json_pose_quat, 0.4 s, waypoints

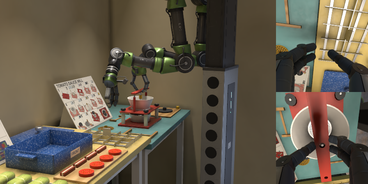R 355 49 202, -7 -2 -100, -99 -15 7, 22, tips 0 -20 144, 12 20 146, -12 20 146. L 282 454 192, 0 0 -100, -21 98 0, 23, tips 0 20 145, 12 -20 146, -12 -20 146. Base. Camera -736 1902 536, 51 -85 -16, -86 -51 0
{"right": {"position": [0.355, 0.049, 0.202], "rotation": [0.030, 0.759, -0.650, -0.020], "gripper": 0.022, "thumb": [0.000, -0.020, 0.144], "index": [0.012, 0.020, 0.146], "middle": [-0.012, 0.020, 0.146]}, "left": {"position": [0.282, 0.454, 0.192], "rotation": [0.001, 0.106, -0.994, 0.002], "gripper": 0.023, "thumb": [0.000, 0.020, 0.145], "index": [0.012, -0.020, 0.146], "middle": [-0.012, -0.020, 0.146]}, "base": [0.000, 0.000, 0.000]}

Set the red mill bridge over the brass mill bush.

{"right": {"position": [0.355, 0.049, 0.188], "rotation": [0.029, 0.759, -0.650, -0.020], "gripper": 0.007, "thumb": [0.000, -0.001, 0.137], "index": [0.012, 0.002, 0.139], "middle": [-0.012, 0.005, 0.141]}, "left": {"thumb": [0.000, 0.021, 0.146]}}
